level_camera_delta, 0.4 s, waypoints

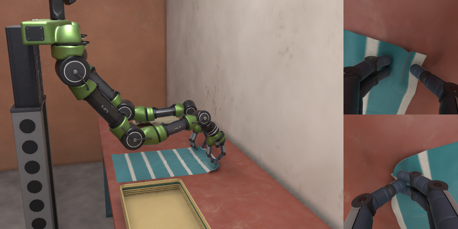R 213 694 1589, 3 100 2, -100 3 -7, 0, tips 0 0 141, 12 3 145, -12 3 144. L 153 722 1854, -3 100 -3, 91 4 41, 30, tips 0 24 144, 12 -24 146, -12 -23 146. Base. Camera 1539, 0 28 96, 100 0 0

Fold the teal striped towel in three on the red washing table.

R500500500t500512494i500487494m500488494 L494502498499500502487t500495501i500505500m500506500 B500500500
